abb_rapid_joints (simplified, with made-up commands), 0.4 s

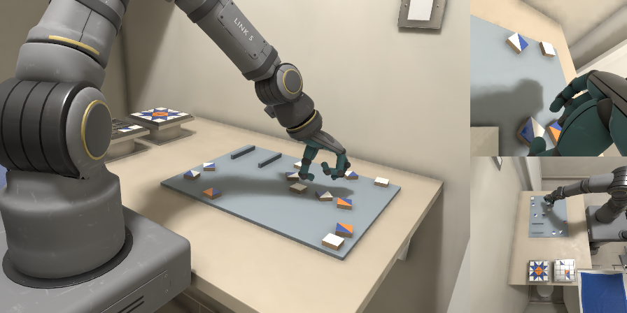R joints -30 31 -46 117 4 10 34, 498 -132 43, 0 0 -100, 73 -69 0, 21, tips 13 16 91, 14 63 91, 5 37 62. Torso joints 573. Base. Camera -130 -400 346, 74 57 -36, 62 -78 3
MoveAbsJ [-30.1,31.4,-46.5,116.7,4.2,9.9,33.6], v10, fine, tool0;
g_MoveTo 21.0;
Set_thumb [13.5,16.2,90.7];
Set_index [13.6,62.8,91.5];
Set_middle [5.2,36.6,62.3];
Set_torso [573.0];
Set_base [0.0,0.0,0.0];

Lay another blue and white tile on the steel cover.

MoveAbsJ [-27.1,32.7,-44.7,116.0,4.8,8.8,33.1], v40, fine, tool0;
Set_thumb [13.3,16.6,90.8];
Set_index [13.4,62.1,91.9];
Set_middle [5.3,36.7,62.4];
Set_base [0.1,0.1,0.0];
